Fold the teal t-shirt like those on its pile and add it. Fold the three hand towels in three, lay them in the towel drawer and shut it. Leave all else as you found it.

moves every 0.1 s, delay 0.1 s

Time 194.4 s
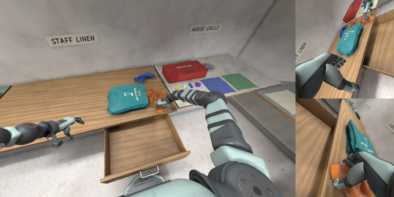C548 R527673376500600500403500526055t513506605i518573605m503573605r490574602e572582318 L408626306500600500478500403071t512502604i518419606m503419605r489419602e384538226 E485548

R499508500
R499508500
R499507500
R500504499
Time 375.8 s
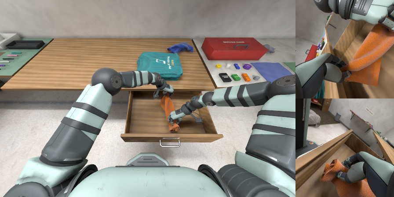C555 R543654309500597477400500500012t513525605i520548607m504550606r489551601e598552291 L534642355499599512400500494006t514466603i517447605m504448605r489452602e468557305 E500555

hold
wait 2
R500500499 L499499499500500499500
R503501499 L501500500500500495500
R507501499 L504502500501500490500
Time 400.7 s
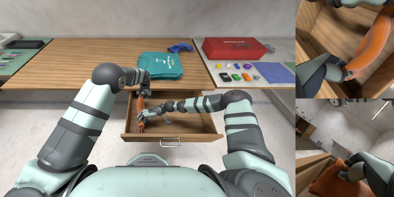C555 R491648308444577469419441500009t513528604i517549606m503549606r489544603e585581302 L490649356442581509419442499005t515468604i518450605m504451605r489455603e473551301 E500555

R503511499 L504510499500500502500
R504512499500500502500t501514496 L503511498500500503500
R504511499500500502500 L503510499
R504510499 L504510499
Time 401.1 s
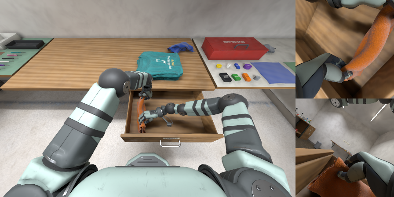C555 R492652308442575469421439500008t513528604i517549606m503549606r489544603e585585301 L492653356439579509421439499005t515468604i518451605m504451605r489455603e476555302 E500555

R504508499 L504508499501500498500
R505508499 L504508499501500497500
R505508499 L504507499500500497500
R505508499 L505508499500500497500
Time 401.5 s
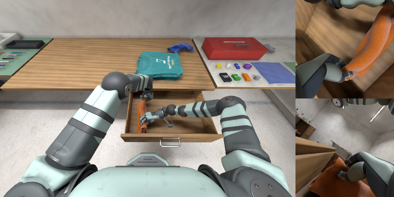C555 R495656308442575469421439500008t513528604i517550606m503549606r489544603e586588300 L494658356442581509419442499005t515468604i518450605m504451605r489455603e476560302 E500555

R505508500 L505508499500500497500
R505508500 L505507499500500497500
R505508499 L504507499500500497500
L502504499
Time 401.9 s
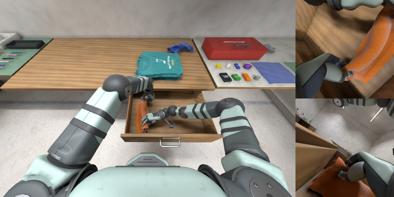C555 R497660309442575469421439500008t513528604i517550606m503549606r489544603e586590299 L497661356445583509417445499005t515468604i518450605m504451605r489455603e476562303 E500555

hold
R499499499
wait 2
R504502499 L504502499501500498500
R509505499 L508504499501500496500
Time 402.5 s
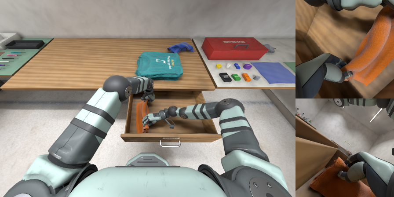C555 R497661309442575469421439500008t513528604i517550606m503549606r489544603e586591299 L497662356446584509416446499005t515468604i518450605m504451605r489455603e475563303 E500555

R512506499 L510505499500500495500i499517493
R511506500e507507494 L510505499500500494500
R511506500e505507495 L510506499500500494500
R511506499e504505496 L509505500500500494500
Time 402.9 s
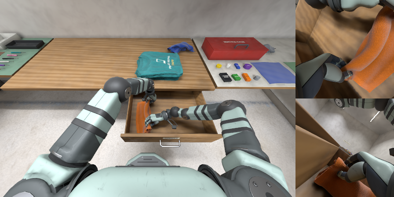C555 R502663309442575469421439500008t513528604i517550606m503549606r489544603e588592298 L502664356452587510412452498005t516468604i519451605m504451605r489455603e475566304 E500555

R509505499500500499500 L508505499500500494500m500509496
R507505499500500497500 L507505499500500494500
R506505500500500496500 L506505499501500494500
R506505499500500496500 L506505499501500494500t501472486
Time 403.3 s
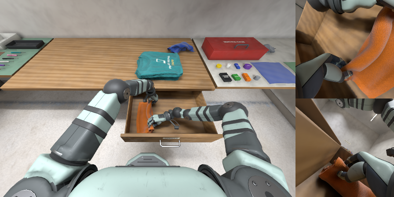C555 R507666309444577469419441500008t513528604i517550606m503549606r489544603e589593297 L506667357461591510408461498005t516468604i520450605m504451605r489455603e472570305 E500555

R507505499500500496500 L506505499500500494500
R506505499500500497500 L505504499500500494500r500501499
R504503500500500498500 L503502498500500496500
hold
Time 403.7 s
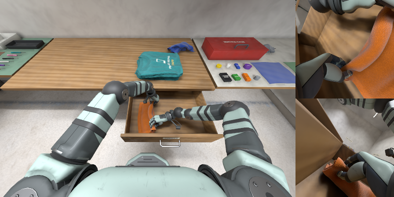C555 R509668309447579469417445500008t513528604i517549606m503549606r489544603e590592297 L509669357468594510405468498005t516468604i520450605m504450605r489455603e471572305 E500555

hold
L499499499
R499499499501500499500 L499500499500500499500
R500501499501500495500 L500502499500500496500
R501503499500500490500 L502503499500500493500
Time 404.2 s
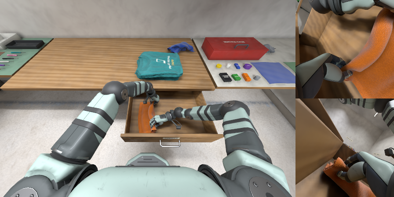C555 R510669309448580469416446500008t513528604i517549606m503549606r489544603e590591297 L510670356469595510405469498005t516467604i520450605m504450605r489455602e470572306 E500555

R502504499500500488500 L502504499500500492500
R502504498500500487500 L503504499501500492500
R503504498500500487500 L503504499501500492500
R503503499500500488500 L503504499500500491500
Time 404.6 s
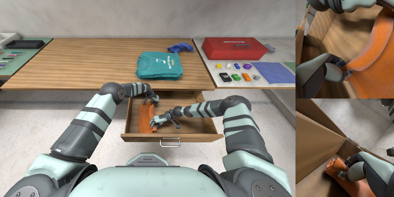C555 R512671309462587469408460500009t513527605i517549606m503548605r489544603e588585300 L511672357479597510402479498004t516467604i520450606m504450606r489455602e467575306 E500555

R502504499500500488500 L502504499500500491500
R502504499500500488500 L502504500500500492500
R501503499500500491500t501513496i500494498m501497499r500500499 L501503499500500494500t500480491i497514495m500507497r501500500
R500501500500500494500t501507498i500499499m500501500r500504500 L500501499t498493497i497507498m500504498r500497500
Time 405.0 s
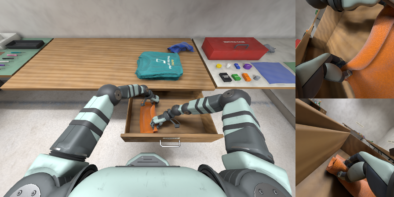C555 R513673309478592469403477500009t512526605i517548605m503547605r489543602e584579303 L513674357491599510400491498004t516467604i520450606m504450606r489455602e463579307 E500555

R500500499500500496500t500500499i500505500m500506500r500506499 L500501499501500498500t497507500i498498499m499498499r500493500
R500500499500500496500t500503499i500502500m500503500r500507500 L500501499501500498500t497504501i499502499m500501499r500496500
R500501499500500496500t500500499i500504500m500505500r500508500 L500501499500500498500t497507501i500499499m500498499r500494500
R499501499500500496500r500505500 L500500499500500498500m500499499r500497500
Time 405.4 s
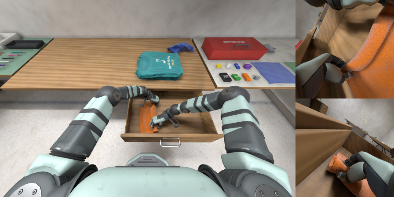C555 R514674309485594469401485500014t512525605i518552605m503552605r489550602e581576304 L513675357495599511400496498012t514472605i517448605m503448606r489449602e461581307 E500555

R499500499500500496500t500497499i500506499m500507500r500506500 L499500499500500498500t498508499i500496499m500495499r500495500
R500500499500500496500t500499500i500503500m500502500r500502500 L499500498500500498500t498503500i500498500m500499500r500499500
R500500499500500496500t500495500i500505500m500503500r500504500 L500500498500500498500t499504499i500496500m500497500r500497500
R500500499500500497500t500493500i500505500m500505500r500506500 L500500498500500498500t501504500i500494501m500495501r500494500
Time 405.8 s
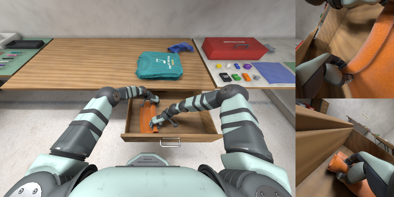C555 R514674309490595469401490500021t512523604i518557605m503557605r489556602e580575305 L514675357498599510400498498021t512479604i517445605m503445605r489445602e460582307 E500555

R499500499500500498500t500491500i500508500m500508500r500509500 Lt501507500i500492500m500491500r500491500
Ri500506500m500507500 Lt501507500i500492500m500492500r500491500
Rr500505500
R500499500r500502500
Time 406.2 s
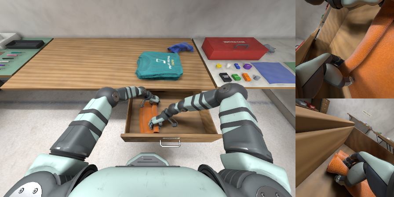C555 R514674308493595469400493500038t512514604i518565605m503565605r489564602e579574305 L514675357500599510400500498036t512485604i518436605m503436605r489436603e460583307 E500555

Lm500499500
hold
hold
L499498498
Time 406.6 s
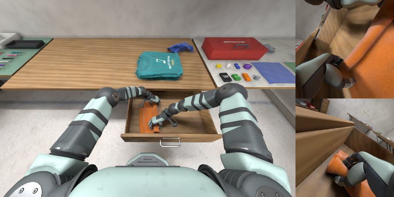C555 R514674309493595469400493500040t512514604i518565605m503565605r489566602e579574305 L514675357500599510400500498039t512487604i518435605m503435605r489434602e460583307 E500555

hold
hold
hold
R503499499t500499500r500501500 L503499499m500499500
R506499499i500501500m500501500 L507499499t500501500i500499500r500499500
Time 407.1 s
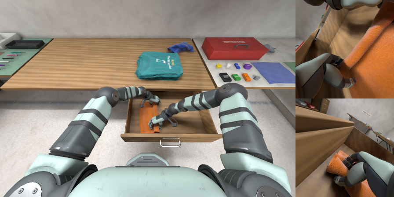C555 R514674309493595469400493500040t512514604i518565605m503565605r489566602e579574305 L514675356500599510400500498040t512487604i518435605m503435605r489434602e460582307 E500555

R508499499 L509499498
R509499499501500499500t500499500i500501500m500501500r500501500 L508499499t500501500i500499500m500499500
R508500499 L508499499
R508500499t500499500i500501500m500501500r500501500 L508499499t500501500i500499500m500499500r500499500
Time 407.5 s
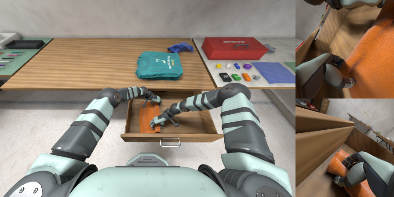C555 R518674309494595470400494501041t512512604i518566605m503566605r489567602e581573304 L518675357499599510400500498042t512488604i518434605m503434605r489433602e463584307 E500555

R508499499 L508498499
R508499499500500499500t501499500i500501500m500501500r500501500 L508499498t500501500i500499500m500499500r500499500
R508500499 L508499498
R508500499t500498500i500501500m500501500r500501500e506502497 L508499499t500501500i500499500m500499500r500499500
